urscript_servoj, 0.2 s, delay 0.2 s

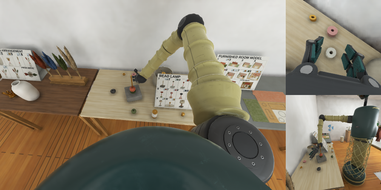R joints 97 36 26 93 13 40 135, 838 -393 67, 68 -17 -71, -24 -97 0, 65. Torso joints 820. Base. Head -30 55. Camera 113 -37 918, 50 -29 -82, -50 -87 0
servoj([1.6904, 0.6343, 0.4505, 1.6309, 0.2335, 0.7033, 2.3644])
rq_move(106)
set_torso([0.820])
set_base([0.000, 0.000, 0.0000])
set_head([-0.5230, 0.9583])

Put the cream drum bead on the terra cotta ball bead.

servoj([1.6401, 0.6191, 0.4698, 1.5653, 0.2225, 0.6792, 2.3722])
set_base([0.000, 0.000, 0.0002])
set_head([-0.5205, 0.9571])
